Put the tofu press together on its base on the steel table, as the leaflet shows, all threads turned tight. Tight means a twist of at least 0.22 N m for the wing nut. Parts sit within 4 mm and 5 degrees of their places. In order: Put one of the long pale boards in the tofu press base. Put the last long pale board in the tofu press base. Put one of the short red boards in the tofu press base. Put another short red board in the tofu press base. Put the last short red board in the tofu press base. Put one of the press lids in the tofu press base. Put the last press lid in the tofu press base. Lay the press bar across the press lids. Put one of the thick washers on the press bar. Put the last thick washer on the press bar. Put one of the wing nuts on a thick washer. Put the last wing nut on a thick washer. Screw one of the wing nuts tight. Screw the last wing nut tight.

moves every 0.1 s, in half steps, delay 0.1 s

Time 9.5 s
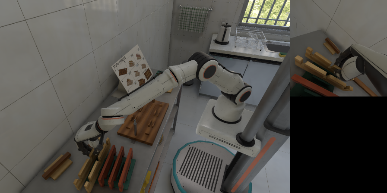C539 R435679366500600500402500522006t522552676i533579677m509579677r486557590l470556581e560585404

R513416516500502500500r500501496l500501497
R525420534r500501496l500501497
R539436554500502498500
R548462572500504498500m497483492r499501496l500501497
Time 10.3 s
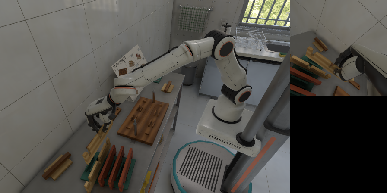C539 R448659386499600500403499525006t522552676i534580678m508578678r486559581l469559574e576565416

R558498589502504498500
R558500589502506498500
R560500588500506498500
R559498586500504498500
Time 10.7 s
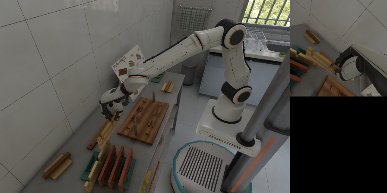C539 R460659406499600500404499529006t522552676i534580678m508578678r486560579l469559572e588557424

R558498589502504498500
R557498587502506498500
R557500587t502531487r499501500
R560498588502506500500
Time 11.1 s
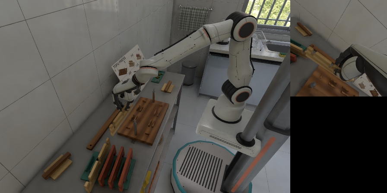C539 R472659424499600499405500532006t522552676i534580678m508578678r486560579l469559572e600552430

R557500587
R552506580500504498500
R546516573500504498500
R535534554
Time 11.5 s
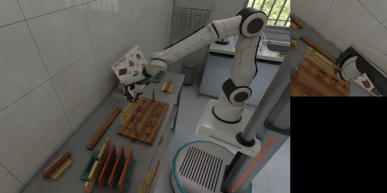C539 R484660443499600499406499535006t522552676i534579678m508578678r485561580l469559572e610550433

R525550536502502500500
R514550518
R508540509
R503520504
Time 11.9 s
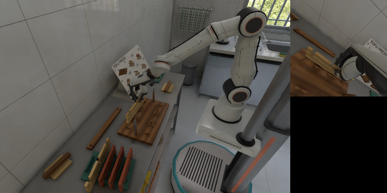C539 R489669451500600499407500536006t522552676i534579678m508578678r485561580l469559572e609550435

hold
R502496500500502500500
hold
hold
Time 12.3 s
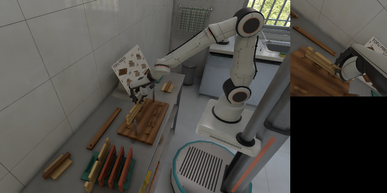C539 R490672452500600500407500537006t522552676i534579678m508578678r485561580l469559572e608550435

hold
R500502500500496502500
R498504500503492504500
R500506500503492504500
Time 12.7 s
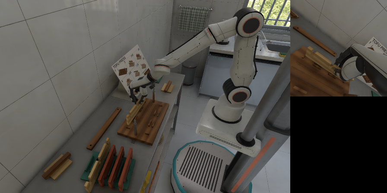C539 R489673452499600500406499535006t522552676i534579678m508578678r485561580l469559572e608550435

R500506500
R500508500t502531488m500483491
R502508502
R502508502
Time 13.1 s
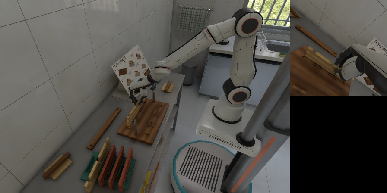C539 R489675452498600501406498533006t522552676i534579678m509578678r485561580l469559572e606551435

R502508502
R502508500
R502508500
R502508500
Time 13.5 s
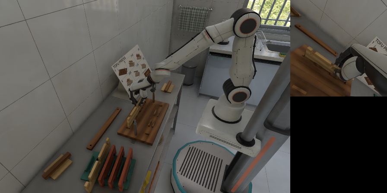C539 R489677452498600501406498533006t522552676i534579678m509578678r485561580l469559572e605551435

R502508500
R502504502
hold
hold
R502498500
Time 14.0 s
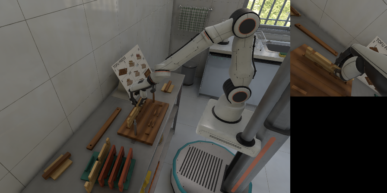C539 R489678452498600501406497533006t522552676i534579678m509578677r485561580l469559572e604551435

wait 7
Rt501522492i498489496m499488494
R502500502t500507498i499497499m500496498r501500500l499500500
R502502502t500499500i500501500m500501500
Rt500499500i500501500m500501500
Rt500499500i500502500m500502500
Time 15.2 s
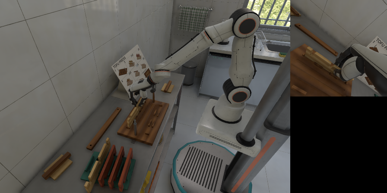C539 R489678452498600501406497533008t522550676i534580678m509579678r486561580l468559572e604551435

Rt500498500i500502500m500502500r499500500l501500500
Rt500495500i500506500m500507500r499499502l501500502
Ri500505500l502496504
Rt500498500r500497509l502497507
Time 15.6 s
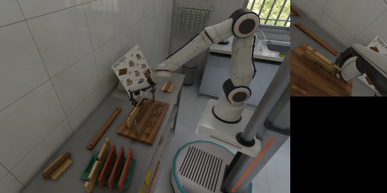C539 R489678452498600501406498533014t522547677i534583678m509583678r486560580l468559573e604551435

Rr500498506l501499504
Rt500501500l501498504
Rr500500503l501500505
Rl501500505
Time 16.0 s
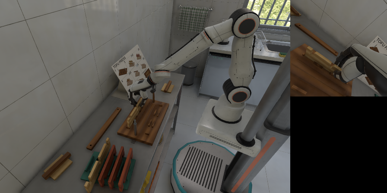C539 R489678452498600501406498533021t522545677i534587678m509587678r486558587l469556579e604551435

Rr500500503l500501504
Rr500500503l500500502
Rr500500503
hold
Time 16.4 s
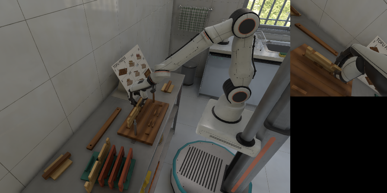C539 R489678452498600501406498533020t522546677i534587678m509587678r486558591l469555584e604551435

R502500500r500499501
hold
hold
R502496502
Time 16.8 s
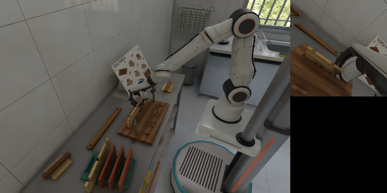C539 R489678452498600501406498533020t522546677i534587678m509587678r486557593l469555585e604551435

R502478502
R502460500t500499500i500502500m500501500
R498452488
R491458475500498500500
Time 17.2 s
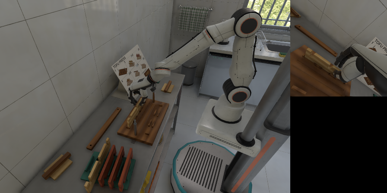C539 R489674452498600501406497533021t522546677i534587678m509588678r486557593l469555585e607551435

R482472457
R474490438500498500500
R465498421500496500500
R460500410
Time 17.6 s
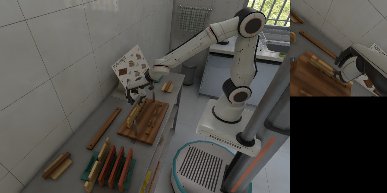C539 R485668443497600501405497532023t522545677i534589678m509588678r486557593l469555585e607550433

R457498404498496500500
R460498406498496500500
R459496404498496500500
R459498404498496500500
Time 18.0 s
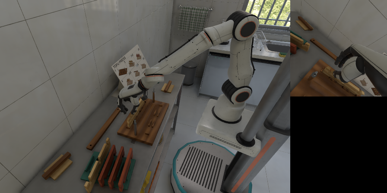C539 R476668422498600501404498530023t522545677i534589678m509588678r486557593l469555585e599553429

R457498404498496500500
R459498404
R460498406498496500500
R459498404
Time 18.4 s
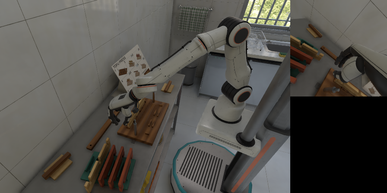C539 R467668401499600501404499528023t522545677i534589678m509588678r486557593l469555585e589557422

R458498406498496502500
R460496406498496502500
R459496404498496500500
R460496406498496500500
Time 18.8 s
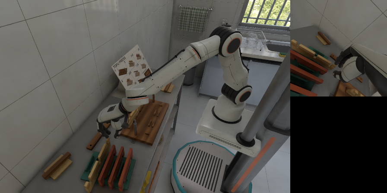C539 R457668380499600501403499525023t522545677i534589678m509588678r486557593l469555585e579564413

R458498406498496502500
R460498410498496502500
R466498419
R472500436498498502500
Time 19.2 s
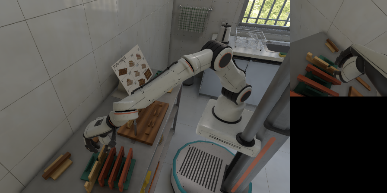C539 R448668359500600501403500522023t522545677i534589678m509588678r486557593l469555585e570575403

R482510459
R492520479
R499516492
hold
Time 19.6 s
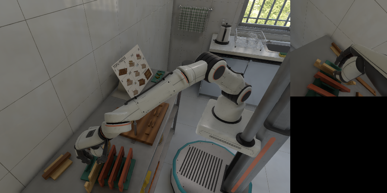C539 R444671349500600501402500522023t522545677i534589678m509588678r486557593l469555585e565583398

hold
hold
hold
R498516502
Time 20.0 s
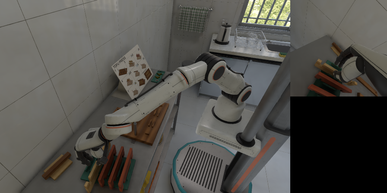C539 R444672348499600500402499522023t522545677i534589678m509588678r486557593l469555585e565583397

R497534505500500498500
R499544504
R500536502t500503500i500497500m500497500
R504520501t500505500i500495500m500495500
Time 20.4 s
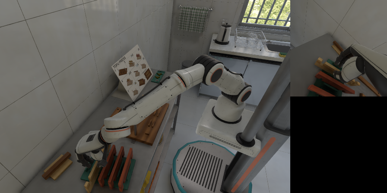C539 R443678349500600500402500522023t522545677i534589678m509588678r486557593l469555585e563585397

Ri500495500m500495500
R504494499t500504500i500495500m500495500
Rt500504500i500495500m500495500
Rt500504500i500495500m500495500
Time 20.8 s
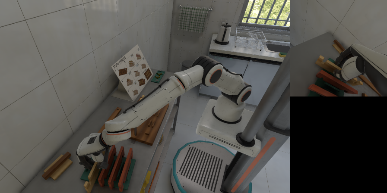C539 R443681349500600500402500522012t522550677i534583678m509583678r486557593l469555585e562586397

R502498502t500499500i500495500m499500500
Rt500507498i499497499m499497498
Rt502521492i498492496m499491495r500501497l501501497
Rt503533487i497487494m499485493r500500496l501501496
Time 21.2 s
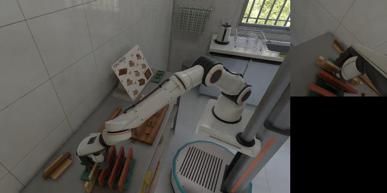C539 R443681349500600500402500522009t522549677i534579679m509580678r486557593l469555585e562586397

Rt504534486i497484493m499484492r500500496
R502494502r500500496l501501496
R502476502r500500496
R502454502r500501496l501501497
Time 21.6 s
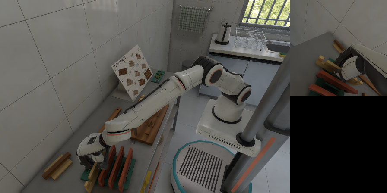C539 R443681349500600500402500522006t522553676i534579678m509580677r486557589l470557580e562586397

R502428500r500501496l500501497
R502410500
R505396503r500501496l500501497
R510394510
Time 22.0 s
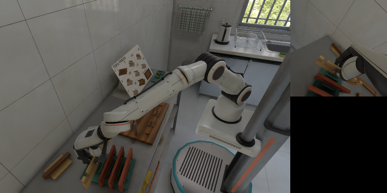C539 R443667349500600500402500522006t522553676i534579678m509580678r486558584l470558576e565582398

R525406524r499501497l500501497
R538422542500502500500
R554446561500504498500r499502498
R564468571502504498500
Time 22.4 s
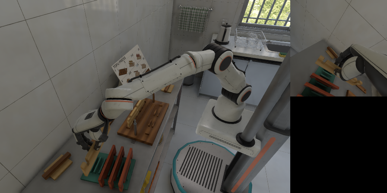C539 R448647354499600500402499522006t522553676i534579678m509580678r486559580l469559573e572573403

R569486576502504498500
R572494580502506498500
R572498580502506498500
R572498580502506498500
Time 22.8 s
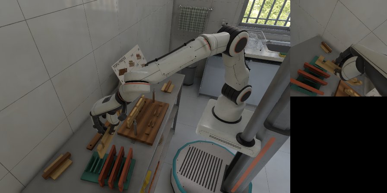C539 R462643370499600499403499525006t522553676i534579678m509580678r485560580l469559572e586560413

R572498580
R572498580502504498500
R572498578502506498500
R572498580502506498500
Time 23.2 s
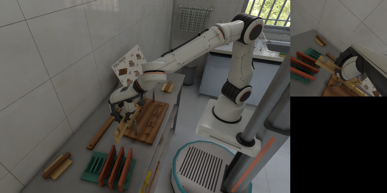C539 R477643387499600499404499529006t522553676i534579678m509580678r485560580l469559572e602552423

R570496578502506498500
R570496578
R570498580502504498500
R570500580502506498500
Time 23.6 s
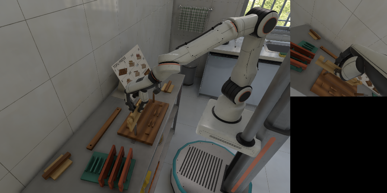C539 R492643404499600499405499532006t522553676i534579678m509580678r485560580l469559572e619549431

R567510577502506498500
R564522571502504498500
R549538556502504498500
R536552540
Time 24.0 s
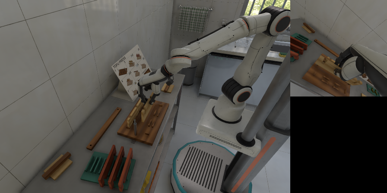C539 R506645420499600499406499535006t522553676i534579678m509580678r485560580l469559572e636549435

R523564526
R511568514
R505572507
R502568502
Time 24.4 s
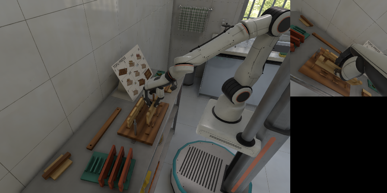C539 R512658427500600499407500537006t522553676i534579678m509580678r485560580l469559572e636549435

R502556500
R502542500
R502520502
hold
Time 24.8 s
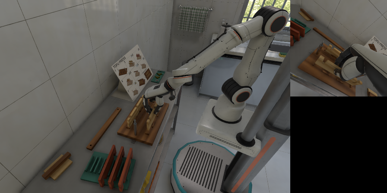C539 R512671427500600500407501537006t522553676i534579678m509580678r485560580l469559572e628549433

hold
R500498502
R500500502
R502504502504502501500
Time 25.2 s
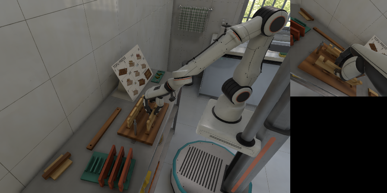C539 R512672427500600500407500537006t522553676i534579678m509580678r485560580l469559572e628549433

R504508501507504503500
R504510499505504503500
R502508500
R500508502
